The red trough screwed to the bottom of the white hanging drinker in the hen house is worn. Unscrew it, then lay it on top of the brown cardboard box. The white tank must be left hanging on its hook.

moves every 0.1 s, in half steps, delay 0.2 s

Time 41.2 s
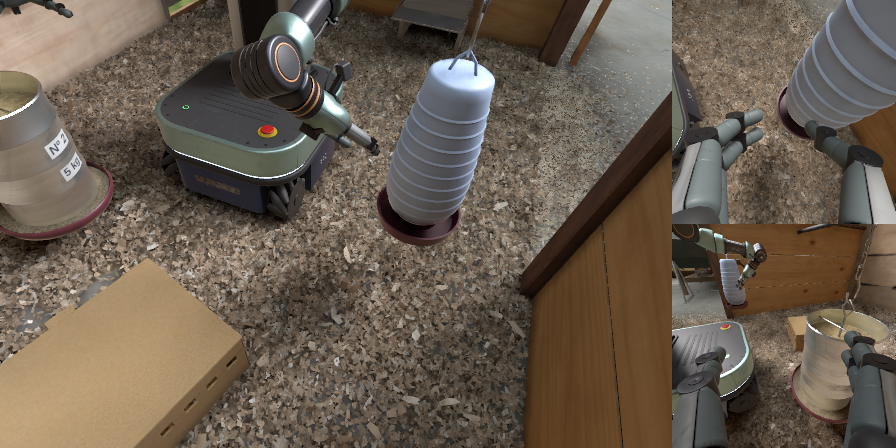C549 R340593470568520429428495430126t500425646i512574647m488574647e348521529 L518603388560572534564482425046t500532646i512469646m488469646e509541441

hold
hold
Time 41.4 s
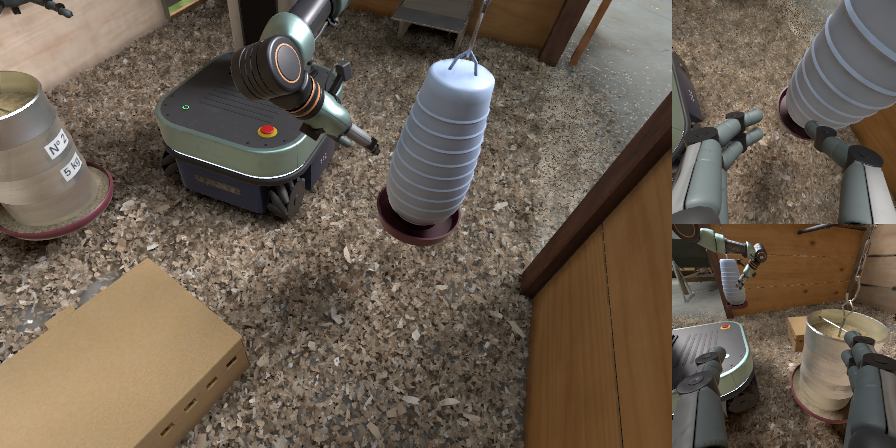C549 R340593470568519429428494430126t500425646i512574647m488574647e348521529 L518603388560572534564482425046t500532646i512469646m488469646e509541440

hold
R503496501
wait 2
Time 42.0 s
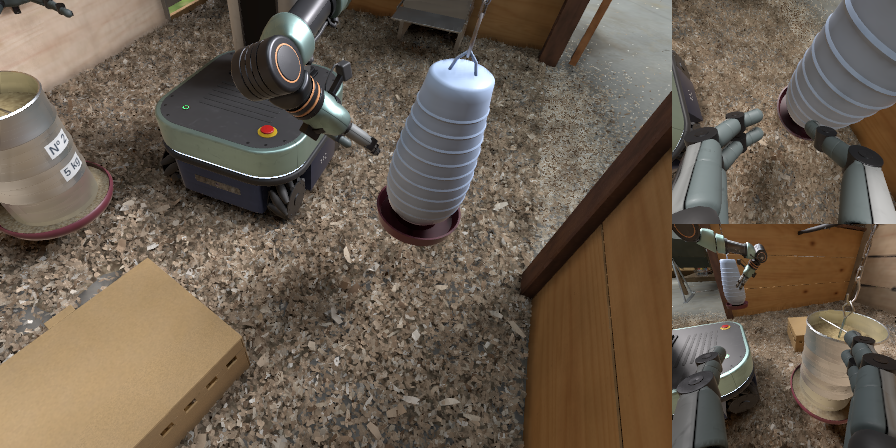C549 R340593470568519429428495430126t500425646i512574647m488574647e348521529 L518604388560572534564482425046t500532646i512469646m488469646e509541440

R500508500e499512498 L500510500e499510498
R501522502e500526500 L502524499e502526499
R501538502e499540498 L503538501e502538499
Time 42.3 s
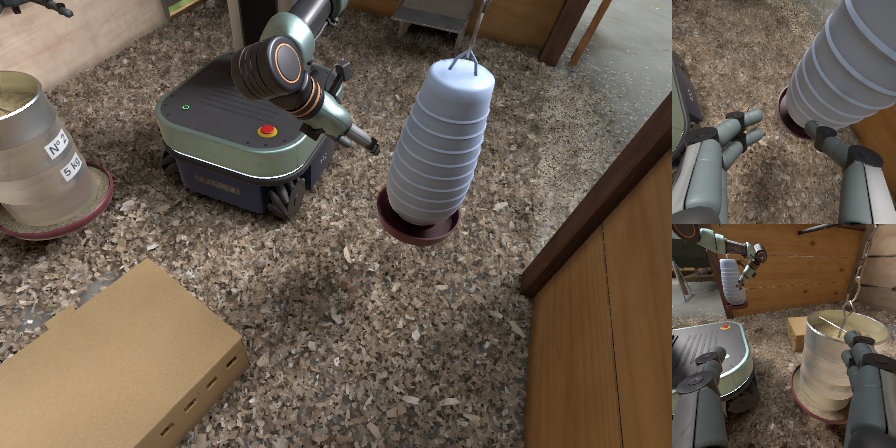C549 R340593470568519429428495430126t500425646i512574647m488574647e348522529 L518604388560572534564482425046t500532646i512469646m488469646e509542440

R500548500e502548490 L501548502e499542498
R502550499e502550486 L500550500e496542497
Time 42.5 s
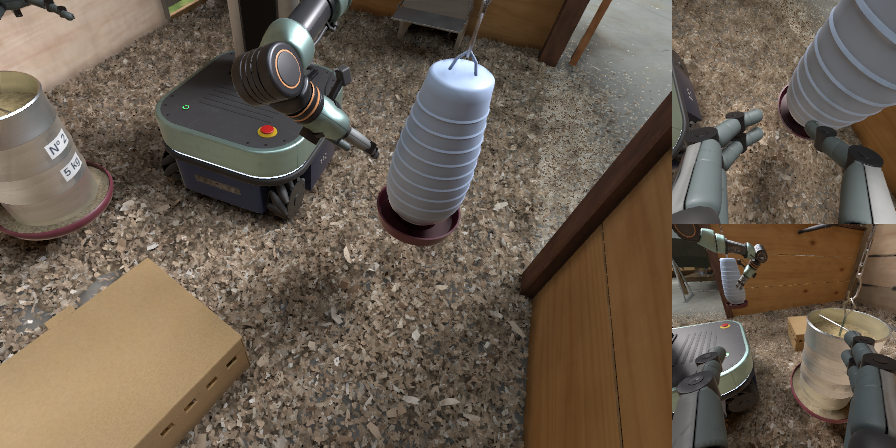C549 R340596470568519429428495430126t500425646i512574647m488574647e349526529 L518608388560572534564482425046t500532646i512469646m488469646e509546440

R500542500e501544493 L500544500e499540498
R501540502e499542498 L500540500e500542500
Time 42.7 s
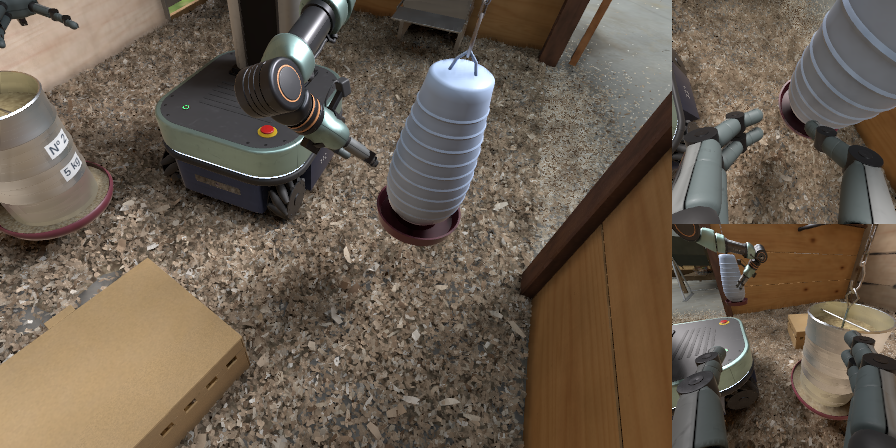C549 R340601470568519429428495430126t500425646i512574647m488574647e349529528 L518612388560572534564482426046t500532646i512469646m488469646e509548440

R500538500e498540501 L500538500e500542500
R503538501e499542503 L500538500e500542500
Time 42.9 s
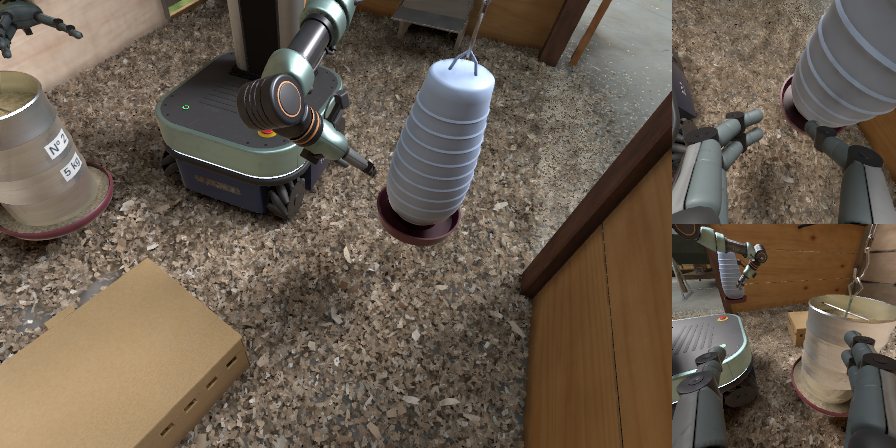C549 R340606470568519429428495430126t500425646i512574647m488574647e349534527 L518617388560572534564482426046t500532646i512469646m488469646e508552440

R502536499e499540503 L500538500e502540499
R500538500e498540501 L501538502e500540500
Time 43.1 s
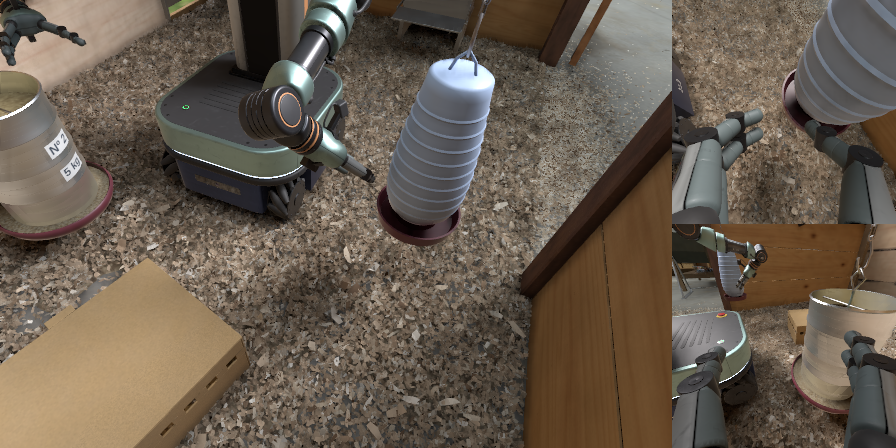C549 R340610470568519429428495430126t500425646i512574647m488574647e349538527 L518621388560572534564482426046t500532646i512469646m488469646e509557440

R500538500e499542498 L501540502e500542500
R501538502e498540501 L503540501e502542499
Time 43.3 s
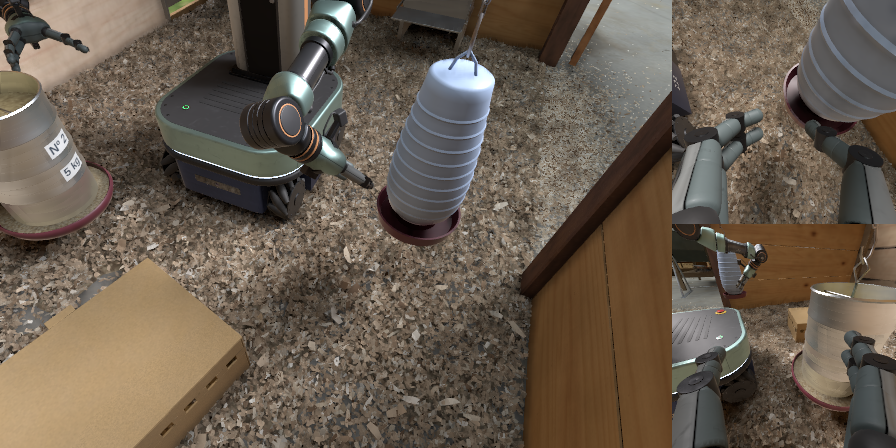C549 R340615470568519429428495430126t500425646i512574647m488574647e349544527 L518626388560572534564482425046t500532646i512469646m488469646e509563440

R501532502e497536508 L502534499e503542501
R500522500e498528517 L500522500e504538503
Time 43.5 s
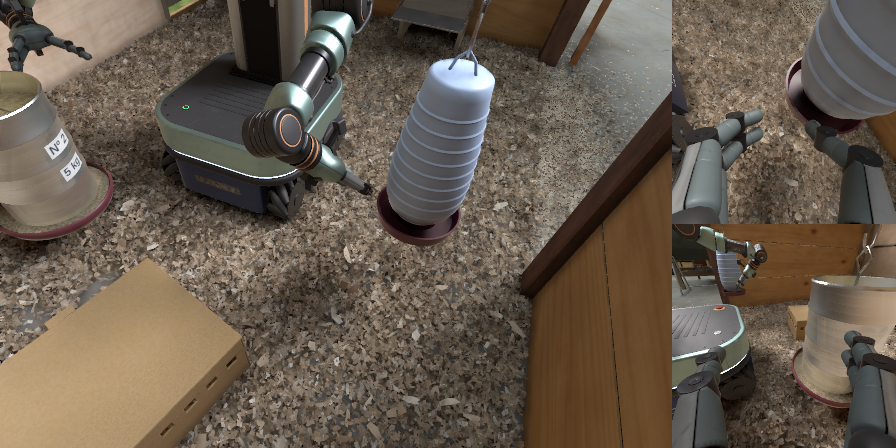C549 R340619470568519429428495430126t500425646i512574647m488574647e349547527 L518630388560572534564482425046t500532646i512469646m488469646e509565440

L500508500
hold
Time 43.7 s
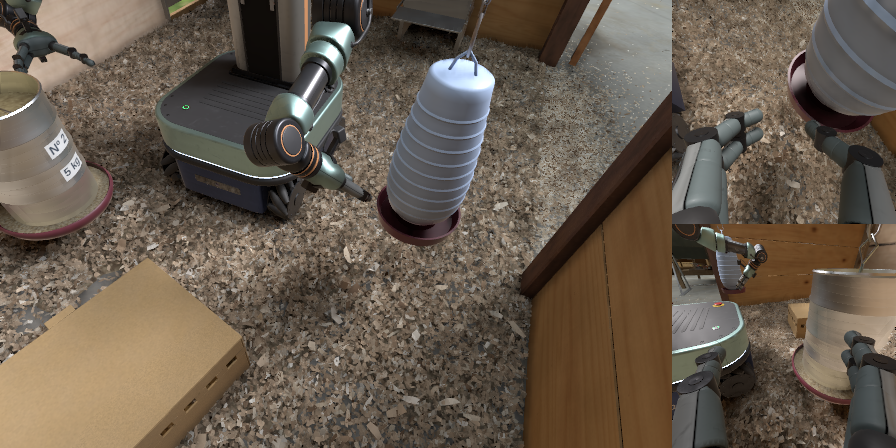C549 R340623470568519429428495430126t500425646i512574647m488574647e349551528 L518634388560572534564482425046t500532646i512469646m488469646e509570440

hold
hold
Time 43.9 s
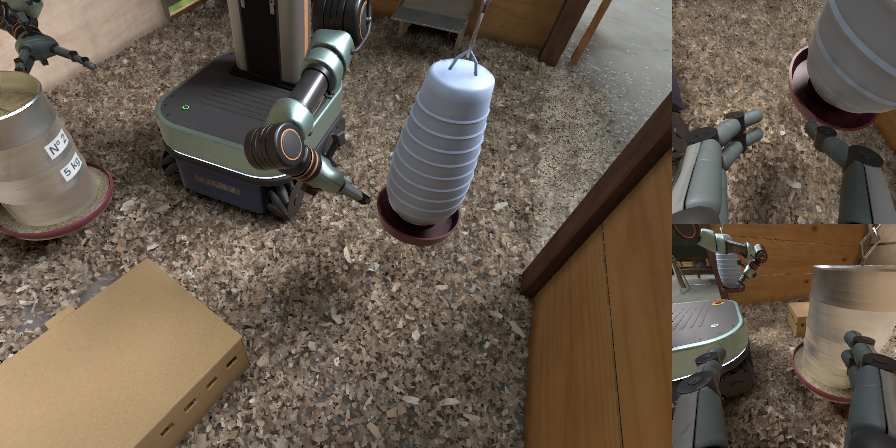C549 R340624470568519429428495430126t500425646i512574647m488574647e348552530 L518635388560572534564482425046t500532646i512469646m488469646e509573440

hold
Lt500512499i500510500m500510500
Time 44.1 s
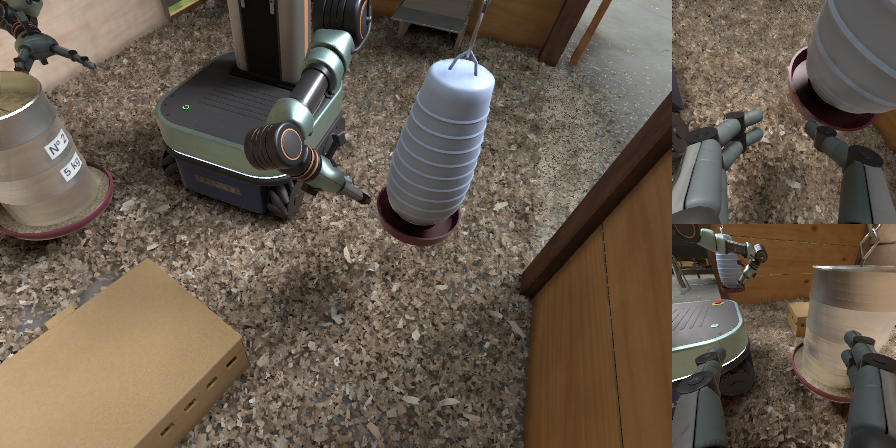C549 R340624470568519429428495430126t500425646i512574647m488574647e348552529 L518635388560572534564482425046t500532646i512469646m488469646e509572440

Lt500515499m500513498
Lt500513500m500513498
Lt500506500m500513497
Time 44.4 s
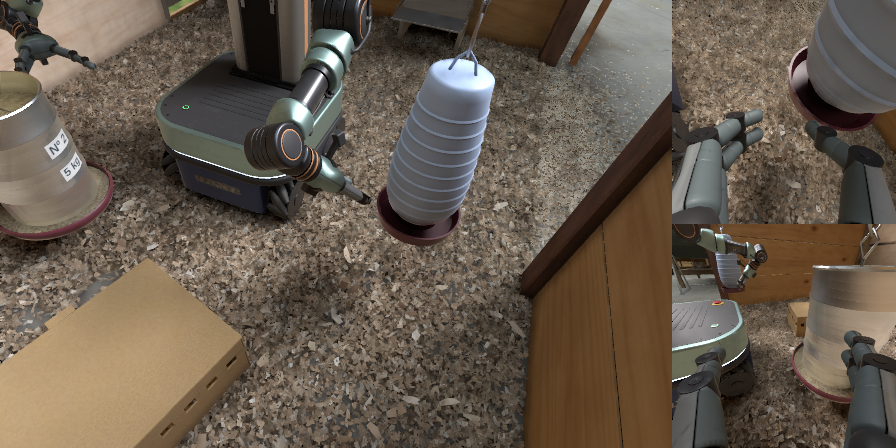C549 R340624470568519429428495430126t500425646i512574647m488574647e348552529 L518635388560572534564482425047t500534646i512471647m488471647e509572440

Lm500512498
Lm500511498
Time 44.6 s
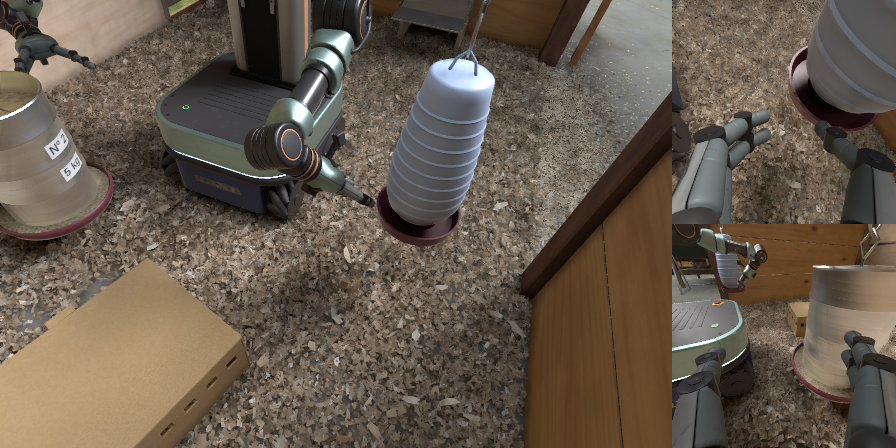C549 R340624470568519429428495430126t500425646i512574647m488574647e348552529 L518635388560572534564482425049t500546646i512478646m488481645e509572440

Lm500511497
Lm500510497
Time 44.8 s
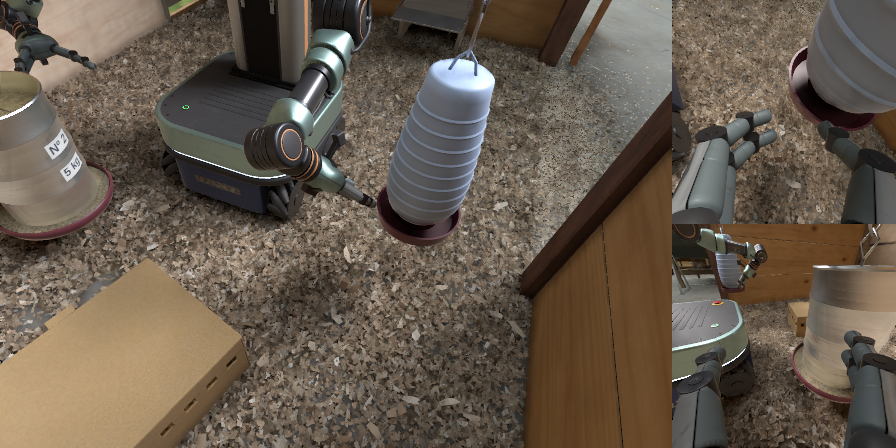C549 R340624470568519429428495430126t500425646i512574647m488574647e348552529 L518635388560572534564482425047t500547646i512479646m488487644e509572440

hold
hold
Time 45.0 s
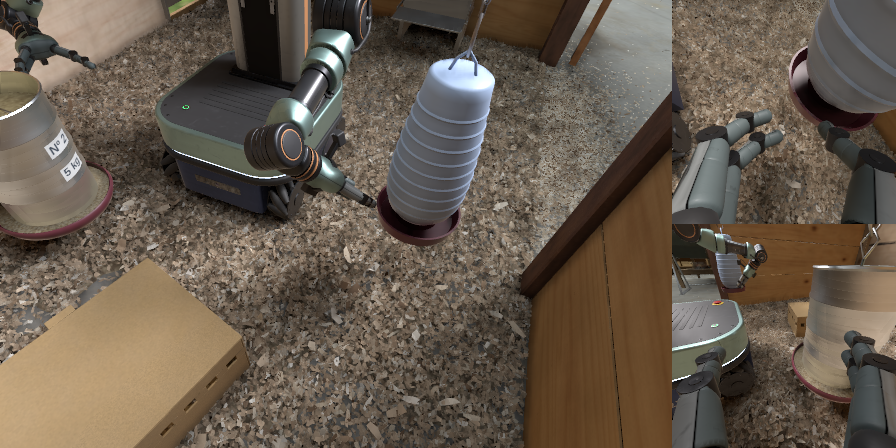C549 R340624470568519429428495430126t500425646i512574647m488574647e348552529 L518635388560572534564482425044t500547646i512479646m488493643e509572440

hold
L520508499506500490500
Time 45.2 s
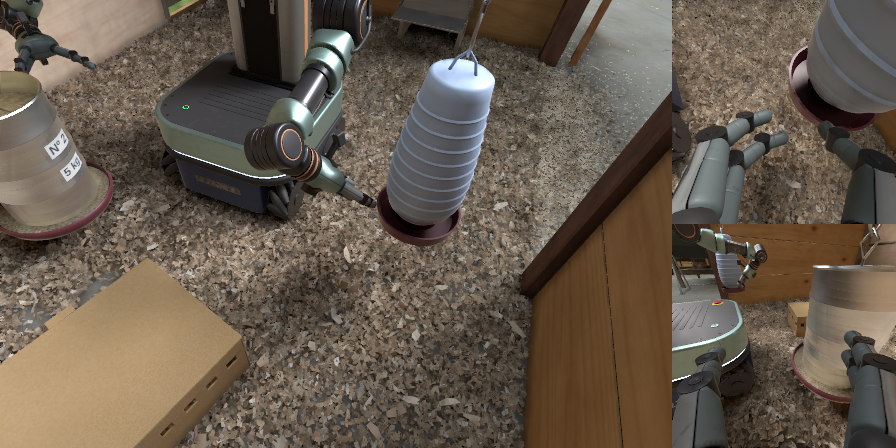C549 R340624470568519429428495430126t500425646i512574647m488574647e348552529 L518635388560572534564482425041t500547645i512479646m488499641e509572440

L537516497511500483500m500501500
L537518497507500487500
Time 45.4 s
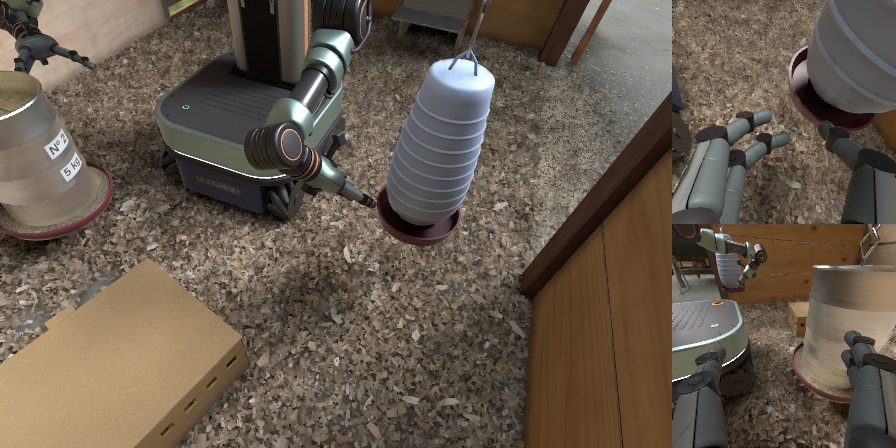C549 R340624470568519429428495430126t500425646i512574647m488574647e348552529 L518635388560572534564482425040t500547645i512479646m488500641e509572440

L531516499502500495500
L525516500
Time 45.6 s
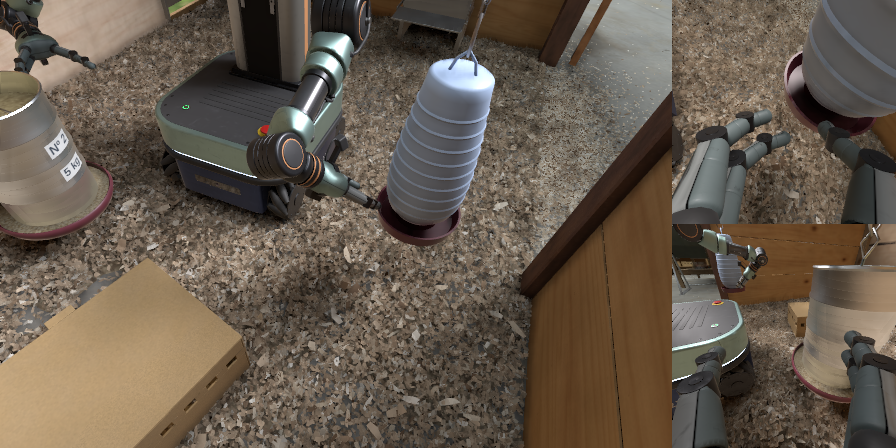C549 R340624470568519429428495430126t500425646i512574647m488574647e348552529 L522636387564567537563481425040t500547645i512479646m488500640e508572437

L521516501
L516518501
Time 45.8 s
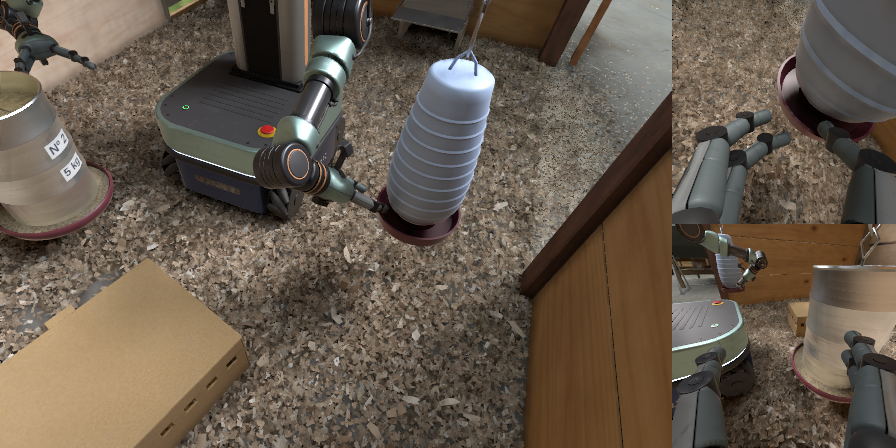C549 R340624470568519429428495430126t500425646i512574647m488574647e348552529 L525638387566565537563480425040t500547645i512479646m488501641e509571436

L513518500
L511516499
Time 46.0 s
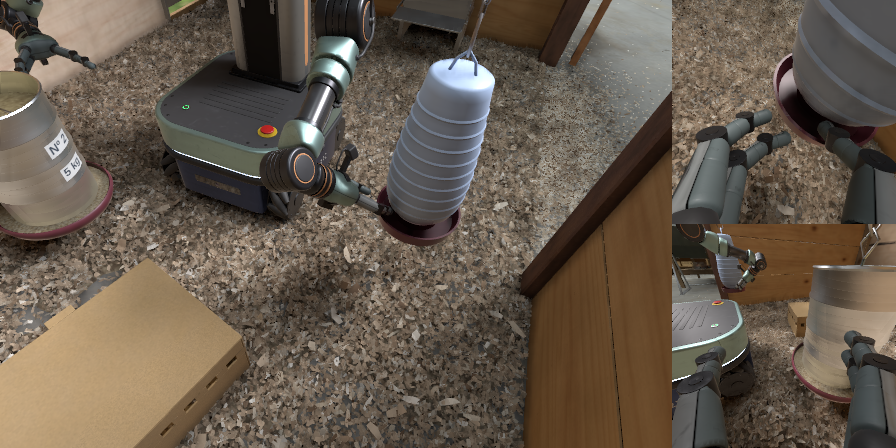C549 R340624470568519429428495430126t500425646i512574647m488574647e348552529 L528640387566565537563480425040t500547645i512479646m488501641e510571435

L509512500
hold
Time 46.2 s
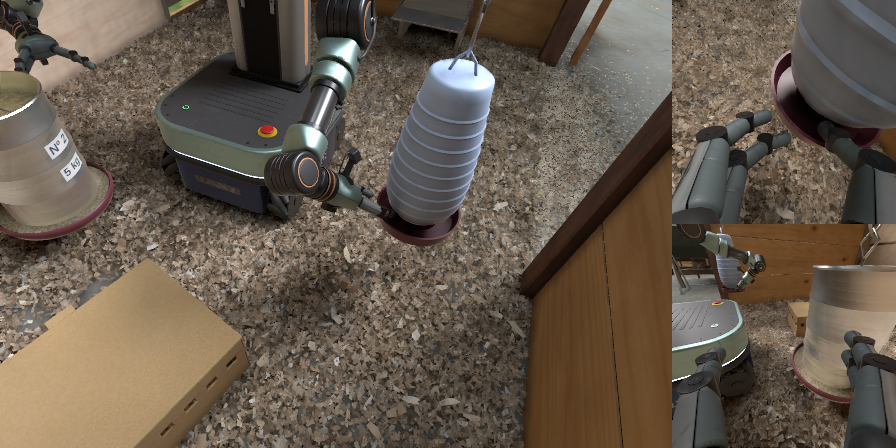C549 R340624470568519429428495430126t500425646i512574647m488574647e348552529 L529642387566565537562480425040t500547645i512479646m488501640e511571434

hold
hold
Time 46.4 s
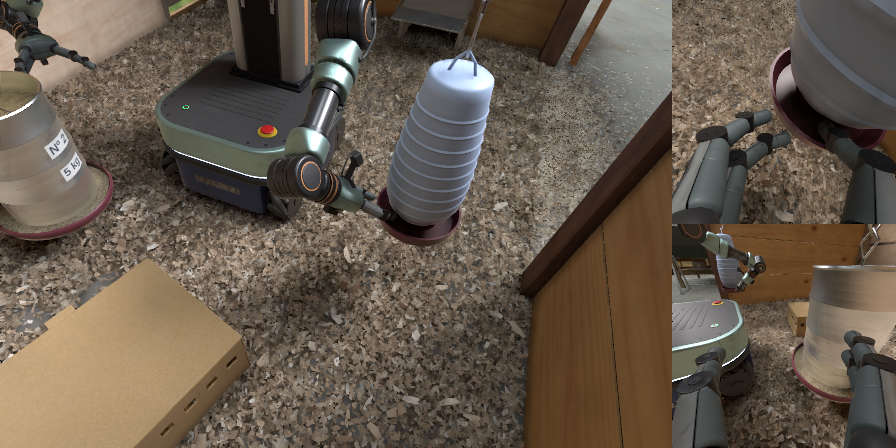C549 R340624470568519429428495430126t500425646i512574647m488574647e348552529 L530643387566565537562480425040t500547645i512479646m488501640e511571434

hold
hold
